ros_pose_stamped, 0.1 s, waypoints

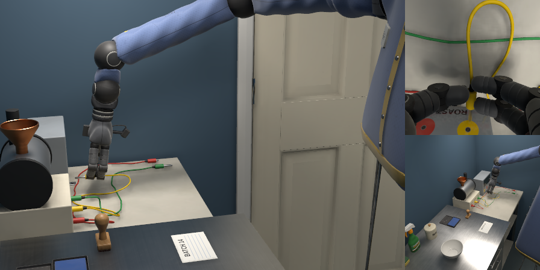R 845 -542 48, 18 5 -98, -26 97 0, 3, tips 0 -16 159, 15 8 160, -15 13 161. Base. Camera 486 1128 710, 2 -95 -31, -100 -2 -1
pose: {position: {x: 0.8449, y: -0.5418, z: 0.0477}, orientation: {x: -0.128, y: 0.987, z: 0.014, w: 0.095}}
gripper: {position: 0.0033}
thumb: {thumb_x: 0.0000, thumb_y: -0.0156, thumb_z: 0.1594}
index: {index_x: 0.0152, index_y: 0.0077, index_z: 0.1603}
middle: {middle_x: -0.0152, middle_y: 0.0129, middle_z: 0.1610}
base: {forward: 0.0000, left: 0.0000, turn_left: 0.000}

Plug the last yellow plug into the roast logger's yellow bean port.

pose: {position: {x: 0.8497, y: -0.5410, z: 0.0477}, orientation: {x: -0.128, y: 0.987, z: 0.009, w: 0.094}}
gripper: {position: 0.0000}
thumb: {thumb_x: 0.0000, thumb_y: -0.0001, thumb_z: 0.1498}
index: {index_x: 0.0152, index_y: -0.0036, index_z: 0.1538}
middle: {middle_x: -0.0152, middle_y: -0.0006, middle_z: 0.1535}
base: {forward: -0.0001, left: -0.0001, turn_left: -0.001}
